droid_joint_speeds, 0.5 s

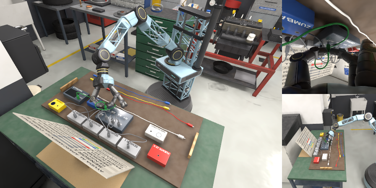R joints 19 46 52 78 4 38 -141, 897 330 71, 29 68 -67, -89 45 7, 5, tips 0 -17 158, 30 107 171, 0 11 160, -30 94 177. Torso joints 240. Base. Camera 1082 889 704, -44 -58 -68, -83 56 5

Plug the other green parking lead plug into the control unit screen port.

[0.00, 0.01, 0.00, 0.00, 0.00, -0.01, 0.00, 1.00, 0.000, 0.010, -0.008, 0.000, 0.000, 0.000, 0.000, -0.016, -0.013, 0.000, 0.002, -0.001, 0.000, 0.000, 0.000, 0.000]
